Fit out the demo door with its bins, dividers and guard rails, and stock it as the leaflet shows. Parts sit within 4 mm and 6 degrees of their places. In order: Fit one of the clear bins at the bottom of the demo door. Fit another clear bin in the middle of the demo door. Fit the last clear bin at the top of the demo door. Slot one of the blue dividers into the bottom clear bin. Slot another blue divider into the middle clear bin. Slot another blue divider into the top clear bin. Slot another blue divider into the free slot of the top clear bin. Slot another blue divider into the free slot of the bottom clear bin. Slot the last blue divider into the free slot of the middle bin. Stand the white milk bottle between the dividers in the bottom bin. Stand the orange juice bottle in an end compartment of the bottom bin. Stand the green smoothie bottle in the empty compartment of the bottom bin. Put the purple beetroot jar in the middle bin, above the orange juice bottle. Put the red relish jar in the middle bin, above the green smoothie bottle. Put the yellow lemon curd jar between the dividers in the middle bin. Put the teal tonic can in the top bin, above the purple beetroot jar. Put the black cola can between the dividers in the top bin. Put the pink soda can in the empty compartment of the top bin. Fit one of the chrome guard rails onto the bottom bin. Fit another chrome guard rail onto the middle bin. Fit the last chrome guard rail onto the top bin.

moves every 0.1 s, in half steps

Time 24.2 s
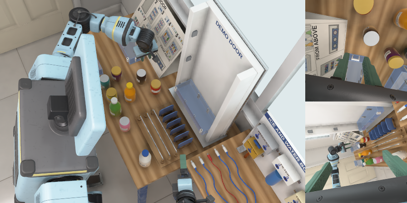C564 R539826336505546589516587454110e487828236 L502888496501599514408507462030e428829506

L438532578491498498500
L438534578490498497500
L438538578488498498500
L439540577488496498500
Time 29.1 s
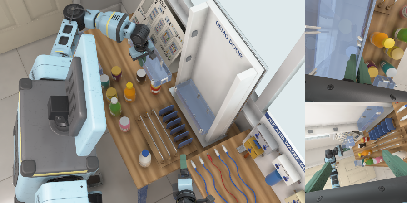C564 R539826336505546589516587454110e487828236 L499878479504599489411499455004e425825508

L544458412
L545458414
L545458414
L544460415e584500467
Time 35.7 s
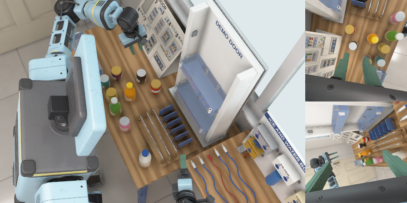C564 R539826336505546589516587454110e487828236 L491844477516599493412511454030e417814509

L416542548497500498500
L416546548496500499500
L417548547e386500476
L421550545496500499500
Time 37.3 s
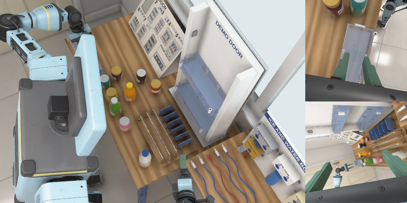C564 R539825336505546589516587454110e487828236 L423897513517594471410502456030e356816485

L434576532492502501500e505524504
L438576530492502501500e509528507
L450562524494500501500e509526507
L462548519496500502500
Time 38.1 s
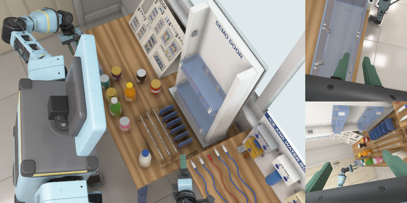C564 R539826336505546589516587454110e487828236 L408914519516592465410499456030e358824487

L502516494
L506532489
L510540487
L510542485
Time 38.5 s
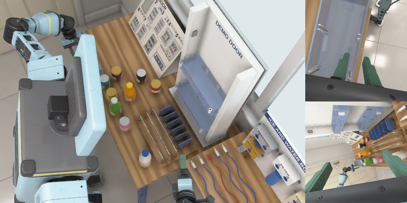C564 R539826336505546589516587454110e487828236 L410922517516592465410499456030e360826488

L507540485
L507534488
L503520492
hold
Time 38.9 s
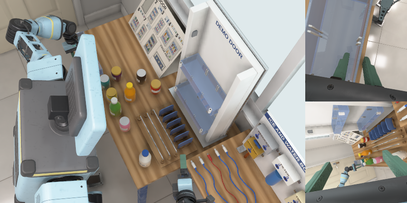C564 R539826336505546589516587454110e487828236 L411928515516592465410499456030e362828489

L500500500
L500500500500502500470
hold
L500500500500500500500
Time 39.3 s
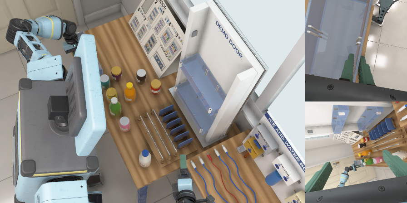C564 R539826336505546589516587454110e487828236 L411928515515592465410499457005e362828490

hold
hold
hold
L500478500
L504454498
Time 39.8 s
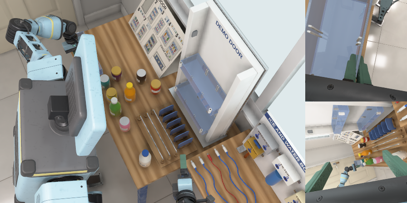C564 R539826336505546589516587454110e487828236 L411926515515592465410498457004e361827489

L516432492
L528418487e482470488
L543412478e483474486
L556414471
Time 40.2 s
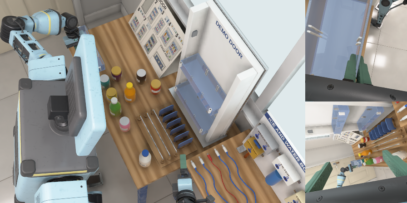C564 R539826336505546589516587454110e487828236 L417909512515593465410498457004e357821487

L564420464
L565426463
L566430458
L569432455
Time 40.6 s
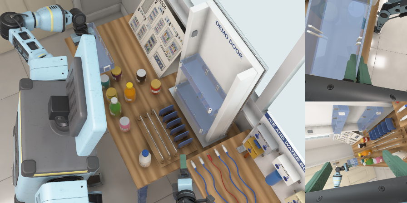C564 R539826336505546589516587454110e487829236 L431893503515593465410498457004e359816488

L571432452e518498516
L570434451e521504519
L570436451
L568438449
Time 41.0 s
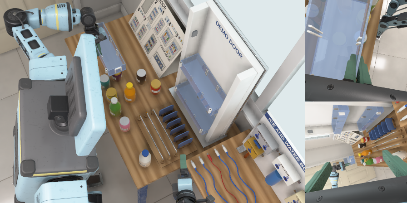C564 R539826336505546589516587454110e487828236 L446878493515593466410498457004e364815493

L571436446
L568438447
L568440444500498497500
L568440444
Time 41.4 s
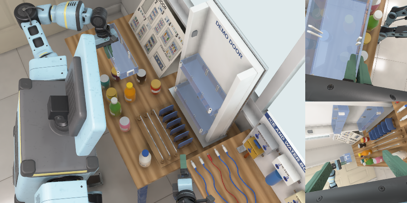C564 R539826336505546589516587454110e487828236 L462865480515593466410499456004e376814500

L568440444
L568440444
L566440443
L567440441500500500500
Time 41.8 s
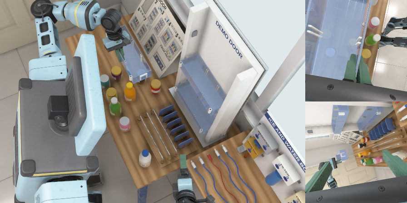C564 R539826336505546589516587454110e487828236 L475853469516593466410499456004e394814506

L567442441
L566440440
L566440440e606482502
L566440440
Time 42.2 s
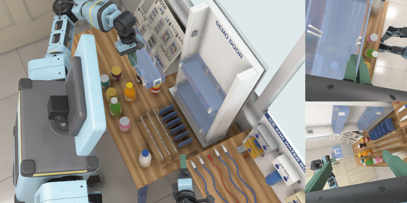C564 R539826336505546589516587454110e487828236 L492839454515593466410498456004e419812508

L564440441
L564440441
L566440440
L566440443
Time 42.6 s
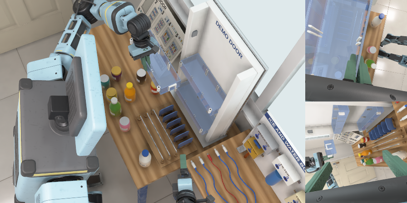C564 R539826336505546589516587454110e487828236 L506826441515593467410499456004e442806503

L566438443
L568438444e577458451
L568438447e572456445
L570436451e570456438
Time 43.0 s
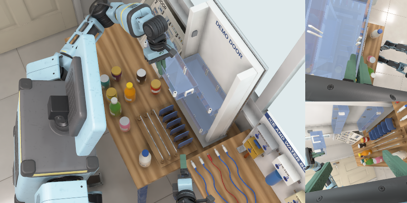C564 R539826336505546589516587454110e487828236 L521812429515593467410499456004e460797492

L573436456500498497500e562456434
L576438466e559458429
L575436480e550458430
L572448496e540464430
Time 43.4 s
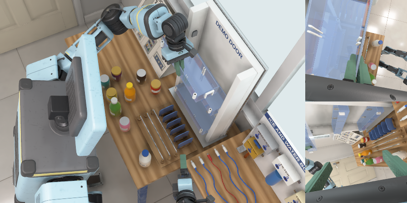C564 R539826336505546589516587454110e487828236 L536800421515593467411499455004e474787476

L561460510e528470443
L548474520e518476458
L526490515
L508494506
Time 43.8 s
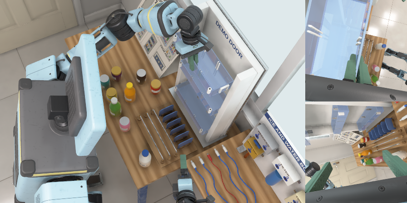C564 R539826336505546589516587454110e487828236 L548793423516593466411499455004e478782466

hold
hold
hold
hold
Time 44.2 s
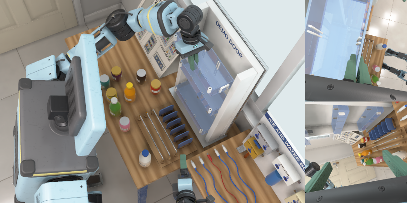C564 R539826336505546589516587454110e487828236 L548793423516593467411499455004e478782466

L503500502
L509500507
L517500511
L520498511
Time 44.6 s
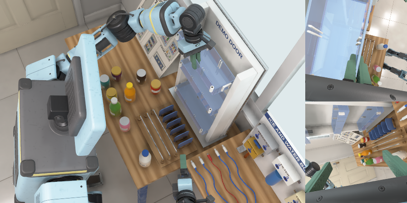C564 R539826336505546589516587454110e487828236 L551793425516593466411499455004e479782464

L512498507
hold
hold
hold
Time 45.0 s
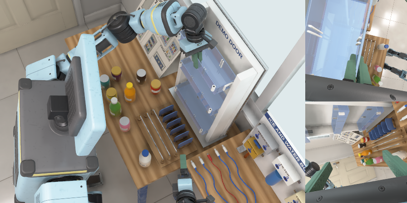C564 R539826336505546589516587454110e487828236 L552793425516593467411499455004e480782463

hold
L515498507
L527500514
L532502515
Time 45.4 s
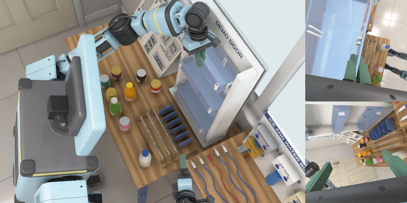C564 R539826336505546589516587454110e487828236 L556793427516593466411499455004e481781460

L532506515
L520516511
L509526505
L503528502
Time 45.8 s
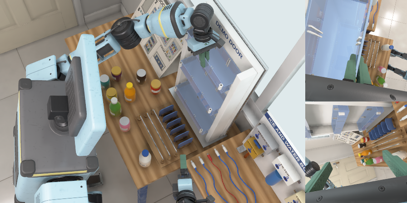C564 R539826336505546589516587454110e487828236 L560797429516593467411499455004e483783457

L502526501
L500526500
L500524500
L500514500
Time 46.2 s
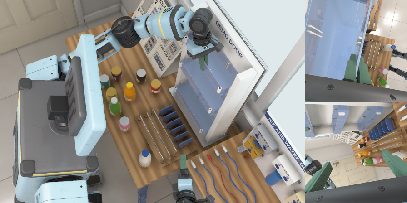C564 R539826336505546589516587454110e487828236 L560804429516593467411499455004e483787461

L499506502500500500514
L500500500
hold
hold
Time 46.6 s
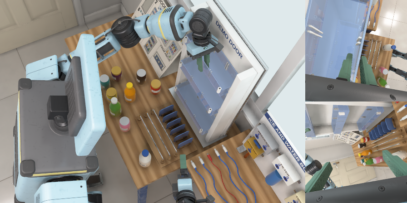C564 R539826336505546589516587454110e487828236 L560804429516593466411499455018e483787461

hold
hold
L495476509
L491452518
L487440520500498500500
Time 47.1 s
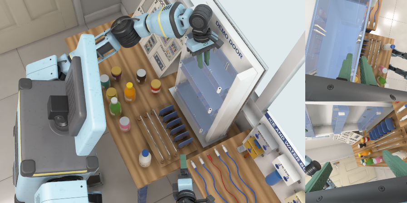C564 R539826336505546589516587454110e487828236 L559798431516593466411499455018e483784460

L484442518500494500500
L475448509500490497500e477470513
L464460500501486496500
L452474487501482496500
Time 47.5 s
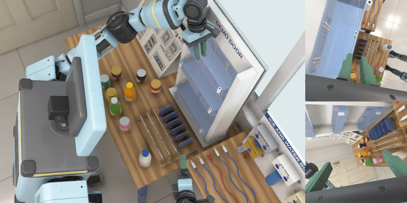C564 R539826336505546589516587454110e487829236 L555788433519593468414501450018e478779462

L443486475501480496506
L443512465499478494500
L445534457498474496500
L450558453498470496500
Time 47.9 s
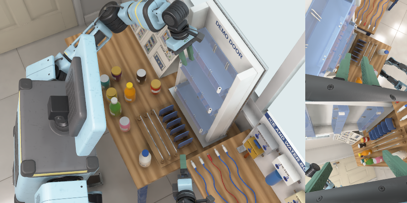C564 R539826336505546589516587454110e487828236 L541789426530592473425505434024e471782476

L459574452499468494500e473520540
L469586452498468496500
L480594454497466495500
L491598457497468495500
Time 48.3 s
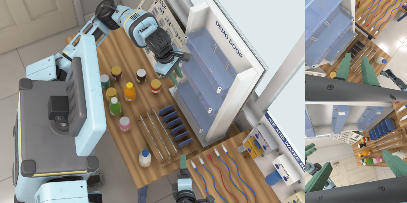C564 R539826336505546589516587454110e487829236 L534805417539590480442507419024e467787482

L495600461495468496500
L500598464497468498500
L503600467498470496500e524522486
L508602468498470496500e529524480
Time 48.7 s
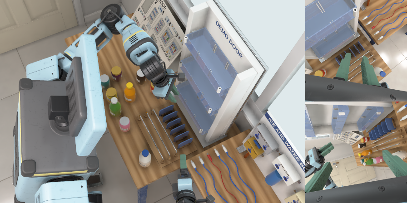C564 R539826336505546589516587454110e487828236 L533830408547588491466508406024e472793481

L511600470495470496500e535532472
L512604472495470496500e540540465
L514602473498470496500e540542465
L515600474498470496500e542546457
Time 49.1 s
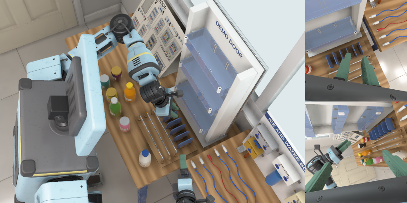C564 R539826336505546589516587454110e487828236 L536853401550586500489507401024e480801473

L517600475497468495500e539552454
L519600476497470495500e536556452
L519602476498470496500e534560448
L519604476497470498500e529564444
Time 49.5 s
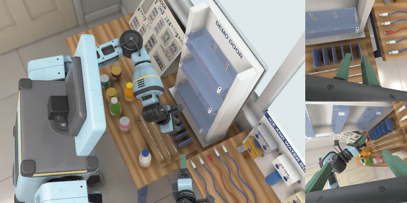C564 R539826336505546589516587454110e487828236 L540875396552585511513505401024e488813462

L520600475497470495500e525564443
L519600476497470495500e520568439
L517600478498470496500e513570439
L515582481498474496500e506558444
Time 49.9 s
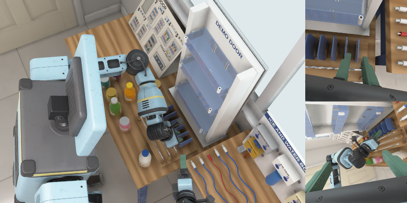C564 R539826336505546589516587454110e487828236 L544897390551583522536502407024e493828449

L508564483498480496500e503546454
L502534491498488499500
L500510497
hold
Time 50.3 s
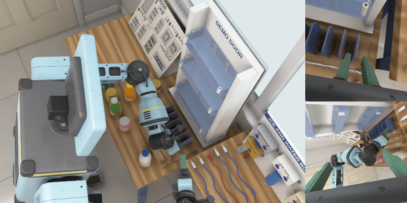C564 R539826336505546589516587454110e487828236 L545906388550583526545501411024e493835443

hold
L506516502
L511532506
L511540506
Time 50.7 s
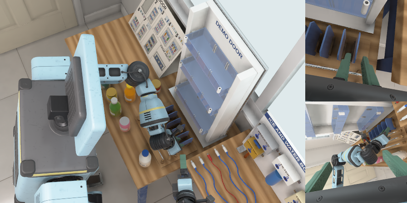C564 R539826336505546589516587454110e487828236 L546910389550583526545501411024e493837442

L512540507
L512540507
L511534506
L505520504e501504493
